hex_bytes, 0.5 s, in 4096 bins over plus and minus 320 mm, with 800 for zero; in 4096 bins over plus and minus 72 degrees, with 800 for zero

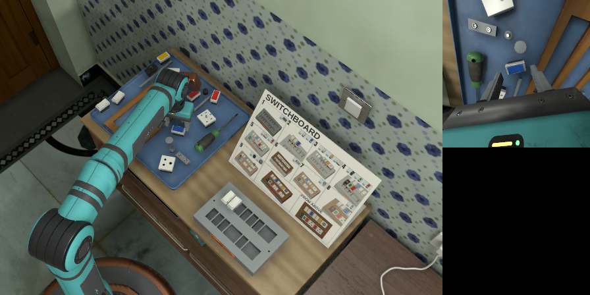R -142 1436 856, 0 100 0, -96 0 26, 59. Camera 1500, 0 88 47, 100 0 0

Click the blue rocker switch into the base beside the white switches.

8027F788F800800800777
